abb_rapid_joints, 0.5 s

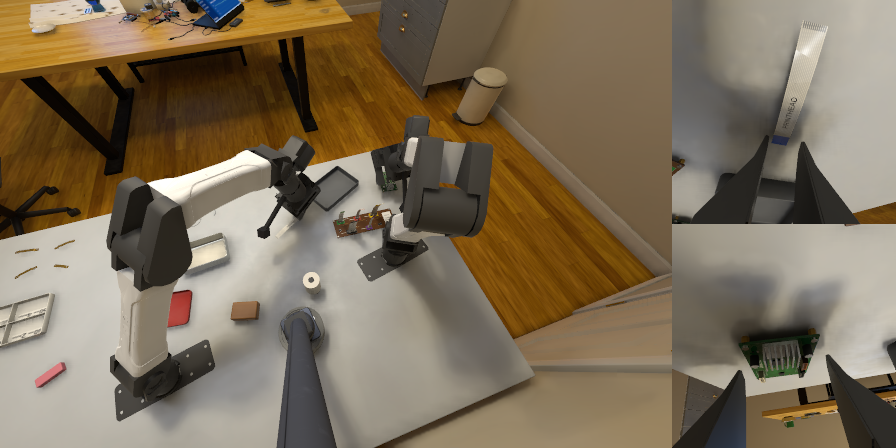R joints -38 -23 152 16 73 -23, 278 -428 20, 61 -11 -78, 17 99 0, 68. L joints 61 41 72 48 89 -9, 296 -116 18, 14 -29 -95, 94 35 3, 26. Camera -101 -32 629, 44 -24 -86, -48 -88 0
T_ROB_R: MoveAbsJ [-38.3,-23.1,151.8,16.2,72.6,-22.9], vmax, fine, tool0;
T_ROB_R: g_MoveTo 68.0;
T_ROB_L: MoveAbsJ [60.9,40.9,72.2,48.4,89.0,-8.8], vmax, fine, tool0;
T_ROB_L: g_MoveTo 25.8;

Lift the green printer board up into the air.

T_ROB_R: MoveAbsJ [-38.1,-22.3,151.9,15.2,72.6,-22.8], vmax, fine, tool0;
T_ROB_L: MoveAbsJ [61.0,40.9,72.4,48.0,89.1,-8.8], vmax, fine, tool0;
